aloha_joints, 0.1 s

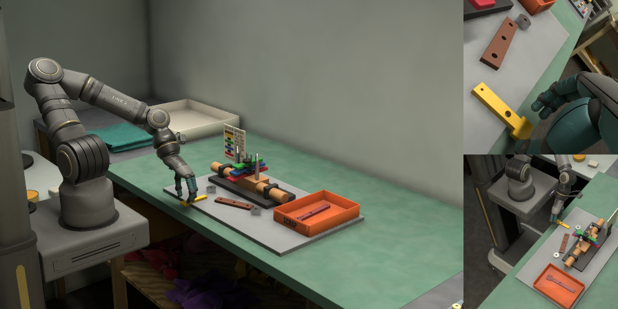R joints 83 -53 90 140 22 46 78, 324 -39 39, 0 0 -100, 1 -100 0, 36, tips 13 15 104, 20 64 106, 6 64 106. Torso joints 528. Base. Camera -522 -1301 711, 59 73 -34, 78 -63 -1
[1.442, -0.918, 1.567, 2.452, 0.388, 0.807, 1.366, 0.44, 0.013, 0.015, 0.104, 0.020, 0.064, 0.106, 0.006, 0.064, 0.106, 0.528, 0.000, 0.000, 0.000]

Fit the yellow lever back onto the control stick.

[1.487, -0.923, 1.642, 2.455, 0.418, 0.761, 1.381, 0.35, 0.013, 0.019, 0.104, 0.020, 0.059, 0.105, 0.006, 0.059, 0.105, 0.528, 0.000, 0.000, 0.000]
